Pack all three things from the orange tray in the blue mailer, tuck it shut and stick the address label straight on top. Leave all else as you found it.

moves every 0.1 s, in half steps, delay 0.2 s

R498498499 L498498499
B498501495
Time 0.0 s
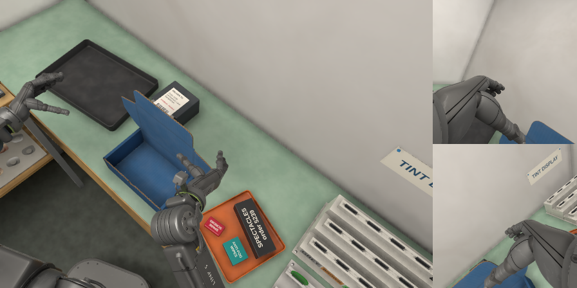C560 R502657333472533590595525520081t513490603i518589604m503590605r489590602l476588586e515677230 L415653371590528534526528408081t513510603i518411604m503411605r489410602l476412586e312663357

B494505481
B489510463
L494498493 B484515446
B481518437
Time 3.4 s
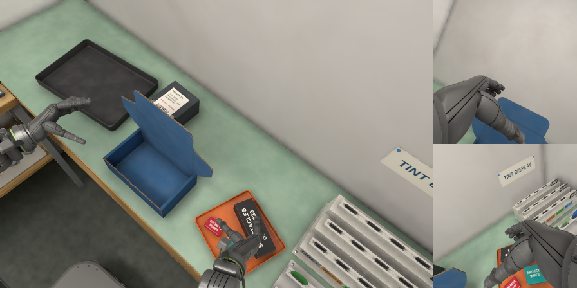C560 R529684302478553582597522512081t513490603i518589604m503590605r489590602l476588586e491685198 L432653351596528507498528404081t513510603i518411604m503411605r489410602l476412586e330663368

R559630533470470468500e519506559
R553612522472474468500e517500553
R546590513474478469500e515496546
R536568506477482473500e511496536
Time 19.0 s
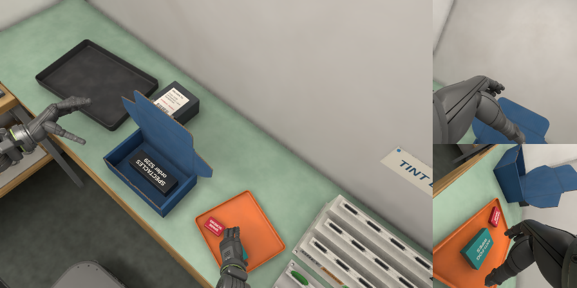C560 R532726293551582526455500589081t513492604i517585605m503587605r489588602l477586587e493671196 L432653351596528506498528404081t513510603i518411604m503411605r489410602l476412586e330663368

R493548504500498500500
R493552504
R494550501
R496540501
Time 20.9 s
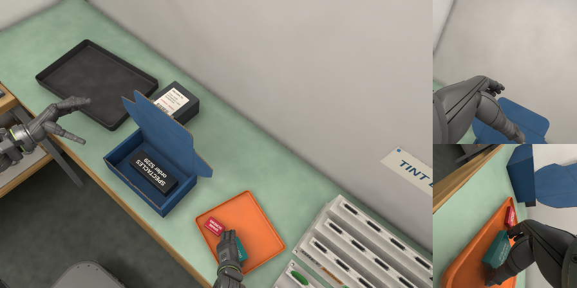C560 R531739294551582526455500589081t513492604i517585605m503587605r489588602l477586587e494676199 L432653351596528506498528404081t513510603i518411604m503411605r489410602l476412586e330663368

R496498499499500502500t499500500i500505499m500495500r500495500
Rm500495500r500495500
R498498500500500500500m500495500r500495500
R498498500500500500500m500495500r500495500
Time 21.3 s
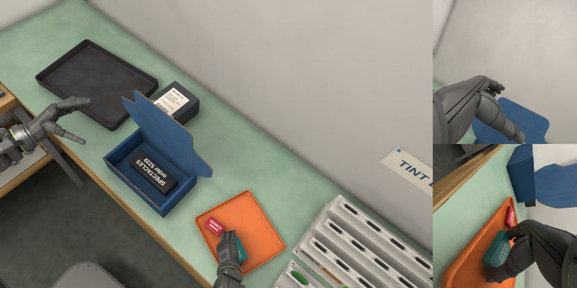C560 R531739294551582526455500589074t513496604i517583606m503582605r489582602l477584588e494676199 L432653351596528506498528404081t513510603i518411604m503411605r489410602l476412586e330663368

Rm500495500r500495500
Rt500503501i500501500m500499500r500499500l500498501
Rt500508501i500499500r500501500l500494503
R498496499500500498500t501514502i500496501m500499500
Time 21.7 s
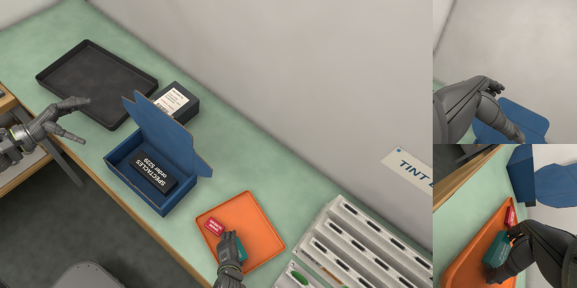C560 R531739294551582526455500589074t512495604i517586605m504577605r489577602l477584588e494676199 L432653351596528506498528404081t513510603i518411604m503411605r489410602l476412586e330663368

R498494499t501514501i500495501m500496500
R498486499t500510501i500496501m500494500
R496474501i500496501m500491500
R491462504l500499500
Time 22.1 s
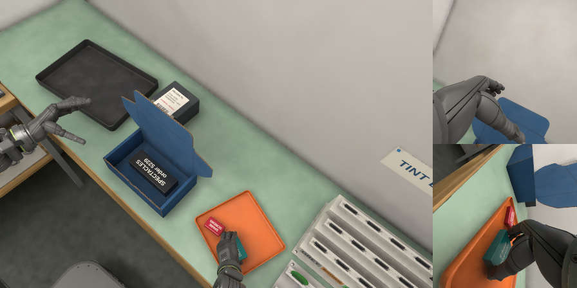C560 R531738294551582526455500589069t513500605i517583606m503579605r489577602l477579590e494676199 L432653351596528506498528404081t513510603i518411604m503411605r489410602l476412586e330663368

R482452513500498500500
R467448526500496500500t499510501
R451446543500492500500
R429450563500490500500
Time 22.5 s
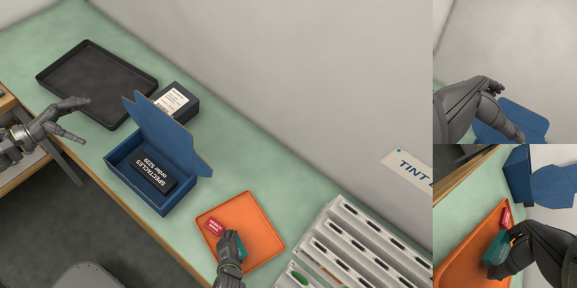C560 R531735295551582526455500589068t513500605i517582606m503578605r489577602l477577591e494675198 L432653351596528506498528404081t513510603i518411604m503411605r489410602l476412586e330663368

R414454577500488500500e514514540
R403456585502486500500e517518553
R400458588502484500500
R399458591500484500500
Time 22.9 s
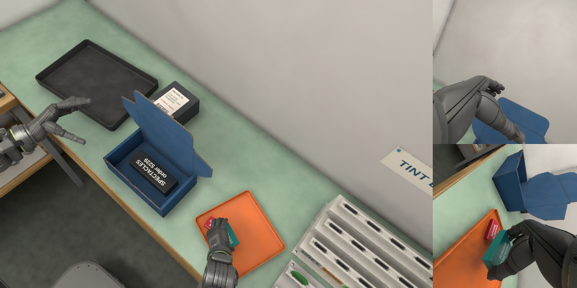C560 R521726303550582528450501587068t513499605i517582606m503578605r489577602l477577591e495675201 L432653351596528506498528404081t513510603i518411604m503411605r489410602l476412586e330663368

R399458591500484500500
R397458591500484500500
R397458591502484500500
R397458591502484500500
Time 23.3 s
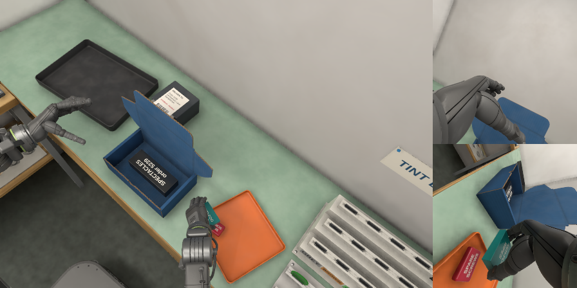C560 R506720317548582532443501582068t513499605i517582606m503578605r489577602l477577591e497679211 L432653351596528506498528404081t513510603i518411604m503411605r489410602l476412586e330663368

R397458591502484500500
R397464591500486502500t498510500i500498500
R397472591500486500500
R397484591500484500500
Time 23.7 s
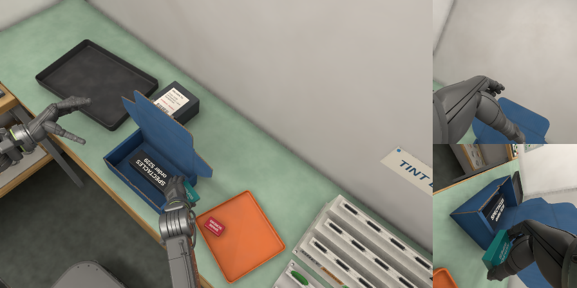C560 R490714332545582536437500577068t513499605i517582606m503578605r489577602l477577591e498683226 L432653351596528507498528404081t513510603i518411604m503411605r489410602l476412586e330663368

R397498591502484500500e477512615
R397510591502484500500e468516613
R400520588502486500500
R408526580500486500500
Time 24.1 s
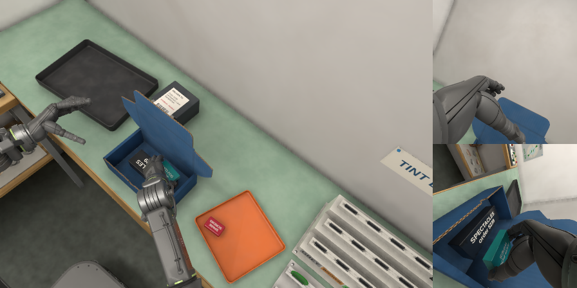C560 R474711346542582539431501572067t511500605i517581606m503578605r489577602l477577591e496686244 L432653352596528507498528404081t513510603i518411604m503411605r489410602l476412586e330663368

R422530568500488500500
R440530550
R461526532502494500500
R477518516t500510501i500500501
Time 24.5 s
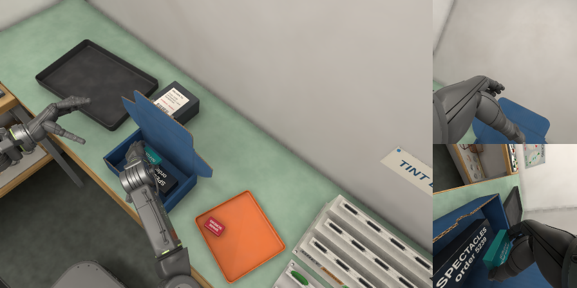C560 R461714358539582542426501567067t511500605i517581606m503578605r489577602l477577591e490689260 L432653352596528507498528404081t513510603i518411604m503411605r489410602l476412586e330663368

R491510504
hold
hold
hold
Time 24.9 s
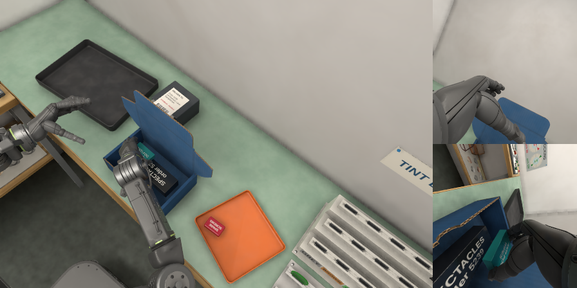C560 R454718364538582543424501565068t511500605i517582606m503578605r489577602l477577591e487691264 L432653352596528506498528404081t513510603i518411604m503411605r489410602l476412586e330663368

hold
hold
hold
R501498496
Rt501510501i500497501
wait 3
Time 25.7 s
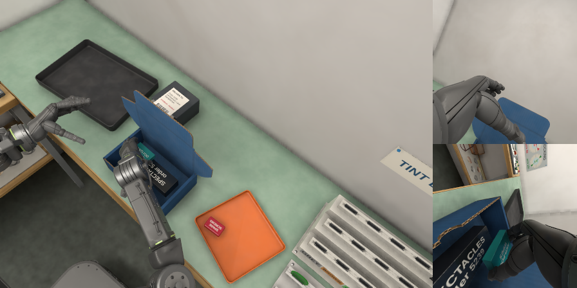C560 R455718364538582544424500565068t512500605i517583606m503578605r489577602l477577591e487691264 L432653352596528506498528404081t513510603i518411604m503411605r489410602l476412586e330663368

R499510496
R499524494
R498538492500498500500
R498544492
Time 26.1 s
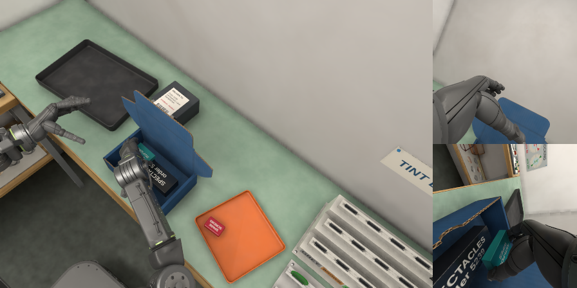C560 R455719364538582544424500565068t512499605i517583606m503578606r489577602l477577591e487691264 L432653352596528506498528404081t513510603i518411604m503411605r489410602l476412586e330663368

R496544493
R497538495500498500500
R497530497
R498520499
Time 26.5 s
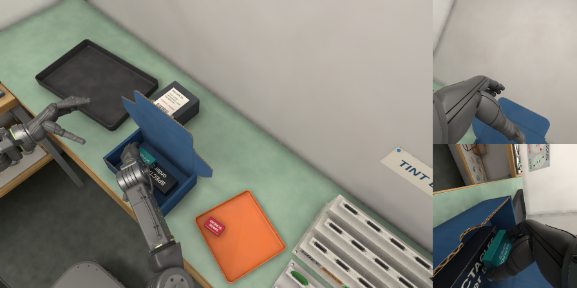C560 R455726363537582544423500564068t512499605i517583606m503578606r489577602l477577591e486694262 L432653352596528506498528404081t513510603i518411604m503411605r489410602l476412586e330663368

R500510498
hold
hold
hold
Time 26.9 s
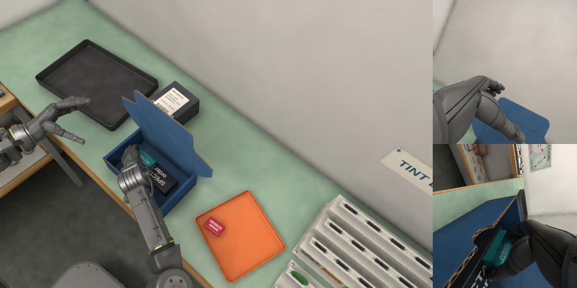C560 R454728363537582545423500564069t512499605i517583606m503577606r489577602l477577591e486696262 L432653351596528506498528404081t513510603i518411604m503411605r489410602l476412586e330663368

Rt500505501i500499501m501497500
Rt501500500i501500500m500500501
Rt500499500i500501500m500501500r500501500l500501500
R501504498498500500500t500499500i500501500m500502500r500502500l500502500
Rt500499501i500501500m500502500r500503500l500503499
R500498498500500500500t500498500m500503500r500504500
R500490498t501495499i501502500m500508500r500508500l500506497
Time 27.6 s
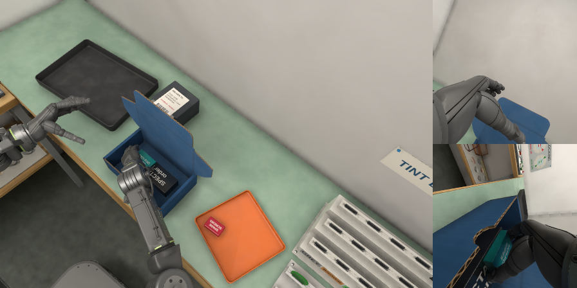C560 R454729363537582544423500564073t511496604i516584606m503579606r489578602l477579590e486696262 L432653352596528506498528404081t513510603i518411604m503411605r489410602l476412586e330663368

R500476498t501495498i502503499r500508500l500507496
R501456496t501496499i502504499m500506499r500507500
R504440493i501504499r500503500l499505498
R518432481
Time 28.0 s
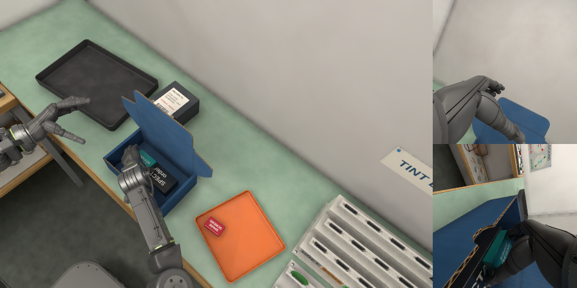C560 R454728363537582544423500564081t512492604i517585605m503586606r489585602l477583588e486696262 L432653352596528506498528404081t513510603i518411604m503411605r489410602l476412586e330663368

R535434467498498500500t500501500
R561446446497498503500i500499500
R581464429
R599480416495498503500
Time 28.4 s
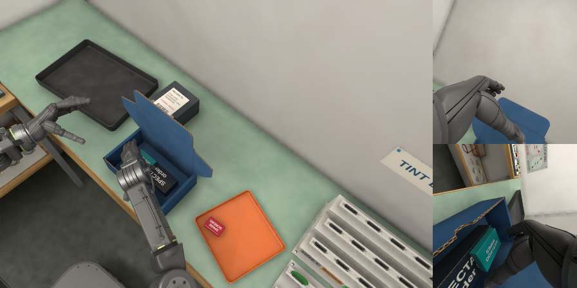C560 R457719361537582544423500564081t512490603i518589604m503588605r489589602l477587586e489691261 L432653352596528506498528404081t513510603i518411604m503411605r489410602l476412586e330663368

R607490408495496503500
R611496405495496503500
R612498403495496505500
R614500402495498505500e518472397
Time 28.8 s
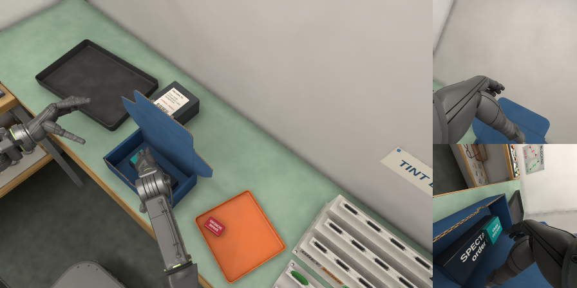C560 R470715350535584543422501562081t512491603i518588604m503588605r489589602l476587586e495687248 L432653352596528506498528404081t513510603i518411604m503411605r489410602l476412586e330663368

R614502402495498503500e512472406
R613504405495496503500e506474414
R611510405495496503500
R609518408495496503500
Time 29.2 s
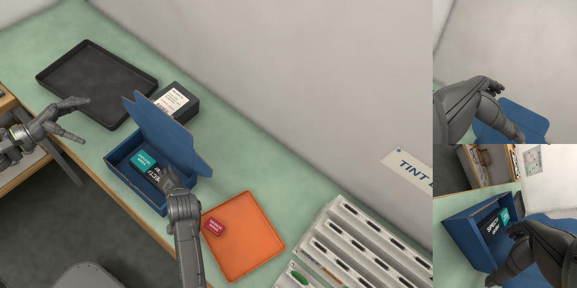C560 R488715335532585541421500561081t512491603i518588604m503588605r489589602l476587586e499683231 L432653351596528506498528404081t513510603i518411604m503411605r489410602l476412586e330663368

R604526411495498503500
R590536422495498503500
R571542437
R547544458
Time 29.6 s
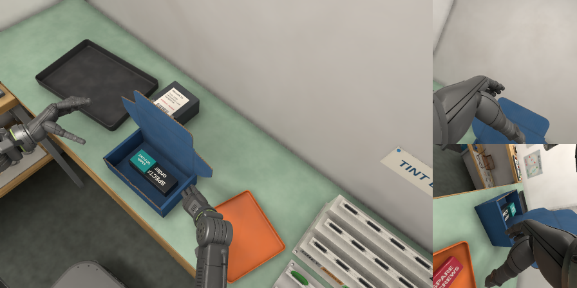C560 R506717321529587540419500559081t512491603i518588604m503588605r489589602l476587586e498681219 L432653351596528506498528404081t513510603i518411604m503411605r489410602l476412586e330662368

R527540475
R511528487
R503514495
R498506499498500500500
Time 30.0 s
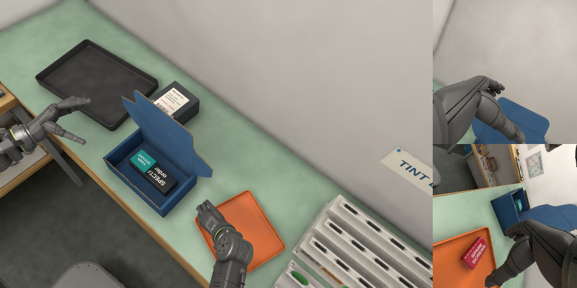C560 R515724313528588539419500558081t512491603i518588604m503588605r489589602l476587586e498682215 L432653351596528506498528404081t513510603i518411604m503411605r489410602l476412586e330662368

hold
hold
hold
hold
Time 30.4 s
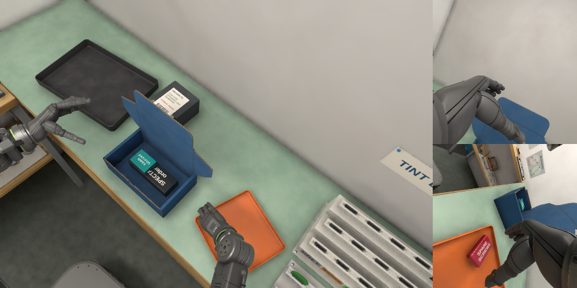C560 R516726312528588538419500559081t512491603i518588604m503588605r489589602l476587586e497682215 L432653351596528506498528404081t513510603i518411604m503411605r489410602l476412586e330662368

hold
hold
R496498501
hold
hold
R496498499
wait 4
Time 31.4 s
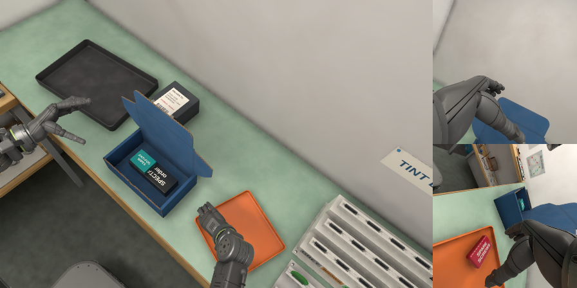C560 R516726312527588538419500559081t512491603i518588604m503588605r489589602l476587586e497682215 L432653351596528506498528404081t513510603i518411604m503411605r489410602l476412586e330662368

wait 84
R500510498t500505501i500495501m501495500r500497500l500498501
R500522498m501494500r500495500l500497502
R501538498i500497501m500499500r500495500l500497502
R501548498t500508502i500496501m500500501l500497502
R501550498t500501500i500499500m500499500
